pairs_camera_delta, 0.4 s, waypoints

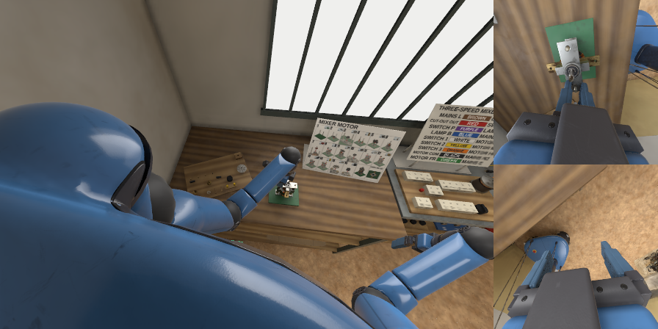R 592 318 650, 0 53 85, 87 42 -27, 94. L 165 88 872, 0 53 85, -45 76 -47, 17. Base. Head 30 58. Camera 921, 0 -53 -85

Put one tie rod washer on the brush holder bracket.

R: position x=+0 y=+0 z=+0 | L: position x=+0 y=+1 z=+0 grip=+8 | base forward=+0 left=+0 turn_left=+0.0
